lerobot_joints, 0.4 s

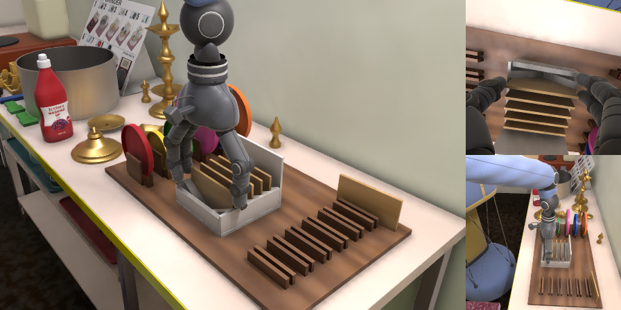R joints 112 20 -120 114 -63 11 55, 656 -25 81, -2 -2 -100, -59 80 0, 114, tips 0 -72 177, 15 61 179, -15 70 178. Torso joints 556. Camera 580 -655 471, 16 87 -47, 98 -18 0
{"j1.pos": 111.7, "j2.pos": 19.7, "j3.pos": -120.1, "j4.pos": 114.3, "j5.pos": -62.5, "j6.pos": 10.5, "j7.pos": 55.0, "grip.pos": 75, "thumb_x.pos": 0.0, "thumb_y.pos": -71.6, "thumb_z.pos": 176.6, "index_x.pos": 15.2, "index_y.pos": 61.0, "index_z.pos": 178.5, "middle_x.pos": -15.2, "middle_y.pos": 69.7, "middle_z.pos": 177.6, "t1.pos": 556.4}

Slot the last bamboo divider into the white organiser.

{"j1.pos": 112.1, "j2.pos": 19.9, "j3.pos": -119.8, "j4.pos": 114.5, "j5.pos": -62.9, "j6.pos": 11.0, "j7.pos": 55.1, "grip.pos": 85, "thumb_x.pos": 0.0, "thumb_y.pos": -77.6, "thumb_z.pos": 176.6, "index_x.pos": 15.2, "index_y.pos": 74.6, "index_z.pos": 178.5, "middle_x.pos": -15.2, "middle_y.pos": 75.3, "middle_z.pos": 177.7, "t1.pos": 556.5}
